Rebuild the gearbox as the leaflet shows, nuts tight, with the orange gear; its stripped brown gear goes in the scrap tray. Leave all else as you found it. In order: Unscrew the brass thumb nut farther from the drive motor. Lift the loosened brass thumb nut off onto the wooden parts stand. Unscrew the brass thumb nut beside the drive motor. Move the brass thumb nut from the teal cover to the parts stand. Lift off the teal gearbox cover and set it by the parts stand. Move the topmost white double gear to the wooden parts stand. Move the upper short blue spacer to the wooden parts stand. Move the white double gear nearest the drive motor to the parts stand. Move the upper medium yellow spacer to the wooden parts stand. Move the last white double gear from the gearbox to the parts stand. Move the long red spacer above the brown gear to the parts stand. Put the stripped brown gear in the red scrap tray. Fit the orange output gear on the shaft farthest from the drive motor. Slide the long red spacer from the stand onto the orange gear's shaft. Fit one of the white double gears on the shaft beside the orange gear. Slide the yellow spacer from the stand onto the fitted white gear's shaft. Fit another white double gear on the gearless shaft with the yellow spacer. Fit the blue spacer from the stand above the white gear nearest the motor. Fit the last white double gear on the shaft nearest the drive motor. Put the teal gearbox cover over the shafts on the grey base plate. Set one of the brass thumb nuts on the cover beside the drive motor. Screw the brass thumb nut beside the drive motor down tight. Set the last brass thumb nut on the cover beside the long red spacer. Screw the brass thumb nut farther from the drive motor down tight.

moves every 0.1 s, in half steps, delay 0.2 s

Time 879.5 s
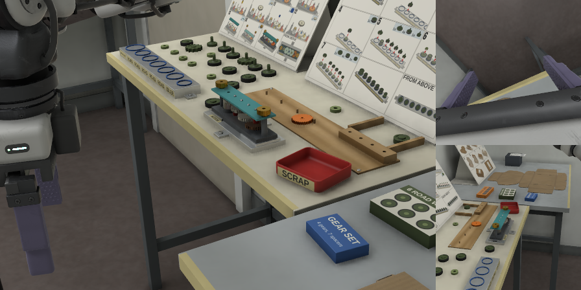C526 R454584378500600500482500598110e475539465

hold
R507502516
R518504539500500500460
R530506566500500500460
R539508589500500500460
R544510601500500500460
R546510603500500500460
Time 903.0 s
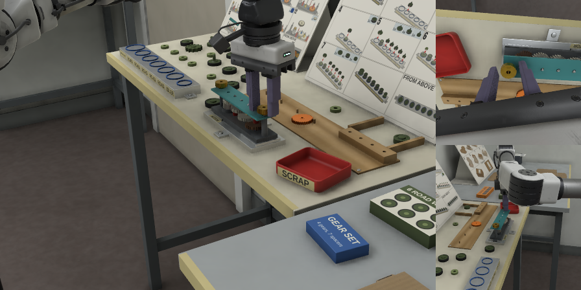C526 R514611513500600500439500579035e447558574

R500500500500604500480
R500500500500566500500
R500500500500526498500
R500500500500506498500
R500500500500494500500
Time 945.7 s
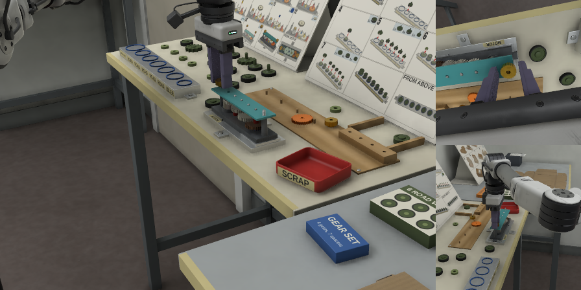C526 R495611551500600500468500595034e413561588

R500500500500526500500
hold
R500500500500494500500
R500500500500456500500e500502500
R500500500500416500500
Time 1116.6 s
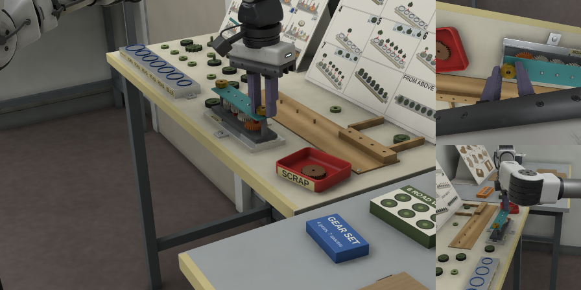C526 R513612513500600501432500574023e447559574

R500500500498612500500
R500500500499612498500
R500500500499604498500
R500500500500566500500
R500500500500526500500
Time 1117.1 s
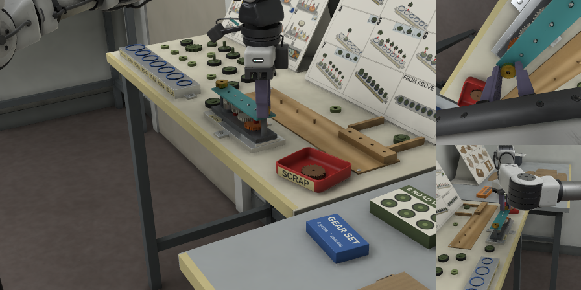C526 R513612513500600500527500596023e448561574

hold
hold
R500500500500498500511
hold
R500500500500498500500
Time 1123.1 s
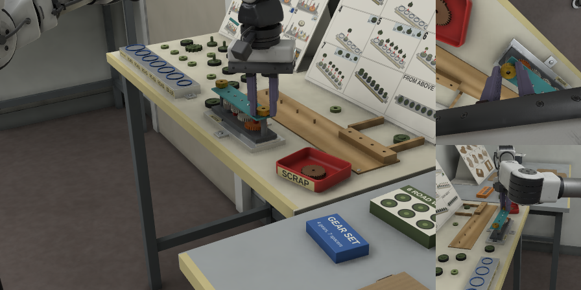C526 R513612513500600501405500531024e447557574

R500500500498612500500
R500500500498612500500
R500500500500610498500
R500500500500610498500e500518502
R500500500498612500500
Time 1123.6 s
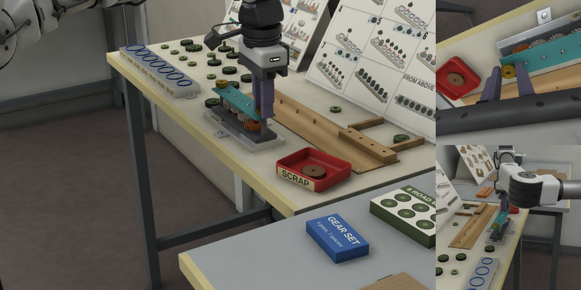C526 R513612513500600500477500597024e447560574

R500500500500606500500
R500500500500568500500
R500500500500528500500
hold
R500500500500504500500
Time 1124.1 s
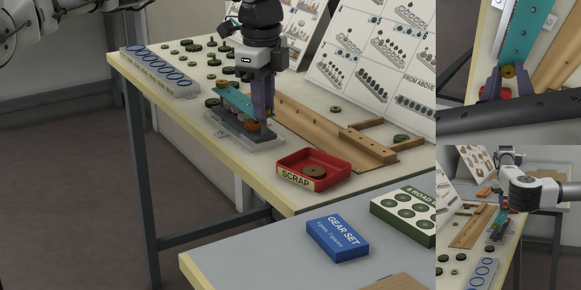C526 R513612512500600500552500585024e448562574

R500500500500504500511
hold
hold
hold
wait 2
R500496500
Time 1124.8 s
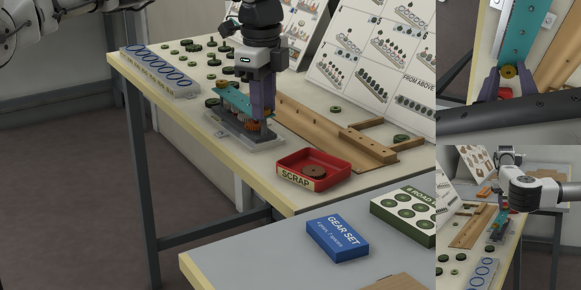C526 R513612512500600500554500584035e448563574

R500478500
R500454500
R497428495
R497412487
R491408475
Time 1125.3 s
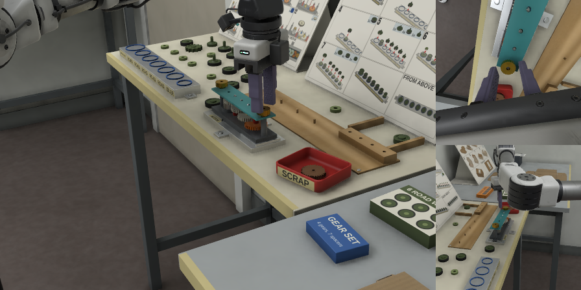C526 R513607512500600500554500584035e448560574

R488414464
R489430467
R492448473
R497474487
R499492496
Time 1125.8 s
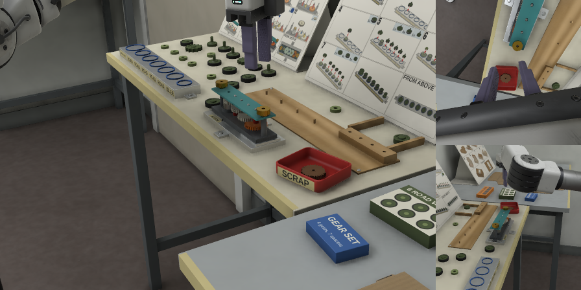C526 R511584505500600500554500584035e451547569

hold
hold
hold
hold
hold
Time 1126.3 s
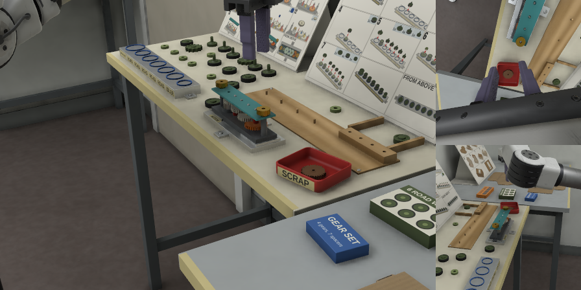C526 R511582504500600500554500584035e451546569

hold
hold
hold
hold
hold
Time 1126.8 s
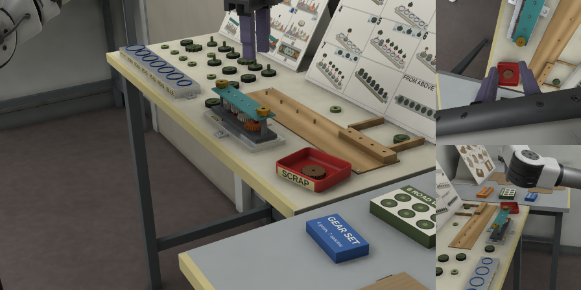C526 R511582504500600500554500584035e451546569

done
